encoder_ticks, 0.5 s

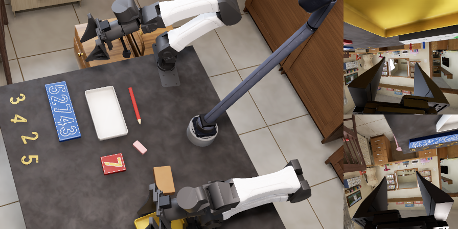R joints -4 -42 157 0 82 -7, 355 -300 114, 91 8 -40, -11 99 -5, 75. L joints -4 -72 165 24 81 -20, 277 302 86, 89 -10 -44, 23 94 25, 75. Camera 496 643 1339, -26 -46 -85, -96 21 18
2007,1567,3832,2042,2982,1974,75,2008,1225,3928,2318,2972,1817,75

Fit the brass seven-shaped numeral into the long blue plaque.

2100,1567,3818,2073,3080,2021,24,2008,1225,3928,2318,2972,1817,75
